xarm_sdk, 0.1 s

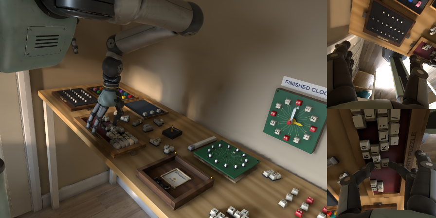R 371 -49 854, -3 0 -100, -95 33 3, 29, tips 0 -25 145, 23 78 145, 0 22 146, -23 78 145. L 477 321 1082, 0 0 -100, 0 -100 0, 126, tips 0 76 145, 23 -74 147, 0 -74 147, -23 -74 147. Base. Camera -318 -627 1317, 82 41 -39, 49 -86 12
right.set_servo_cartesian([371.2, -49.0, 854.2, 178.5, -0.5, -109.0])
right.set_gripper_position(194)
right.move_thumb(0.0, -24.6, 144.6)
right.move_index(23.0, 77.7, 145.3)
right.move_middle(0.0, 21.8, 146.2)
right.move_ring(-23.0, 78.1, 145.4)
left.set_servo_cartesian([476.5, 321.4, 1082.0, 179.9, 0.1, 0.0])
left.set_gripper_position(850)
left.move_thumb(0.0, 75.7, 144.9)
left.move_index(23.0, -74.1, 146.5)
left.move_middle(0.0, -74.1, 146.5)
left.move_ring(-23.0, -74.1, 146.5)
base.move(0.0, 0.0, 0.0)

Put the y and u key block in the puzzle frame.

right.set_servo_cartesian([371.1, -49.1, 853.5, 178.4, -0.6, -109.5])
right.set_gripper_position(191)
right.move_thumb(0.0, -25.6, 144.6)
right.move_index(23.0, 77.9, 145.0)
right.move_ring(-23.0, 78.5, 145.2)
left.set_servo_cartesian([476.5, 321.5, 1081.9, 180.0, 0.2, 0.0])
base.move(0.1, 0.0, 0.0)
